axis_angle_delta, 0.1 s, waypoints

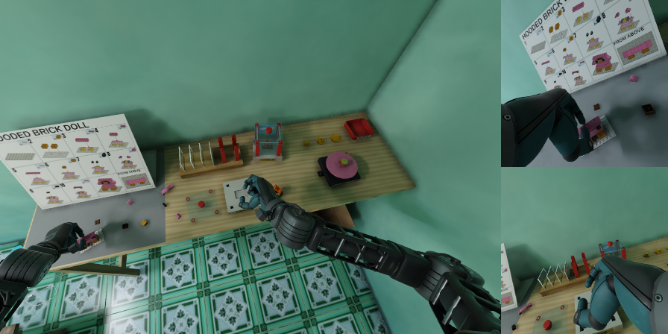R 471 -43 921, 31 67 -67, 91 -43 0, 13, tips 18 27 106, 18 67 108, 7 43 74, -10 40 66. L 480 506 797, 1 -1 -100, -93 -36 -1, 2, tips 18 -34 107, 18 -58 108, 6 -43 74, -10 -40 66. Base. Head -13 60. Camera 225 -15 1515, 49 -11 -87, -23 -97 0

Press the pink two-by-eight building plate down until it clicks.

right position: 0.0 0.0 0.0; gripper: 1.4; thumb: 0.0 -0.1 0.0; middle: 0.0 0.0 0.0; ring: 0.0 0.0 0.0
left position: 0.0 -0.1 -0.3; rotation: 0.51 0.86 -0.03 0.5; gripper: 0.0; thumb: 0.0 -0.3 0.0; index: 0.0 0.1 0.0; middle: 0.0 0.0 0.0; ring: 0.0 0.0 -0.1
base: 0.0 0.0 -0.1
